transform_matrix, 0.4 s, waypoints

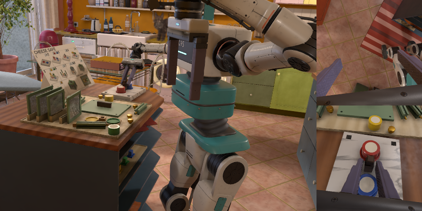R 205 -609 928, 45 54 -71, 76 -65 -1, 29. L 310 370 1170, 0 0 -100, 0 -100 0, 128. Base. Camera 618 1008 1356, -34 -88 -32, -94 34 5
right matrix: 0.462 0.762 0.454 0.205 0.534 -0.648 0.543 -0.609 0.708 -0.008 -0.706 0.928; gripper: 0.029
left matrix: 1.000 0.001 0.001 0.310 0.001 -1.000 0.000 0.370 0.001 0.000 -1.000 1.170; gripper: 0.128
base: 0.000 0.000 0.000

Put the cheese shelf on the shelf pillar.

right matrix: 0.463 0.762 0.453 0.203 0.536 -0.648 0.542 -0.612 0.706 -0.008 -0.708 0.933; gripper: 0.031
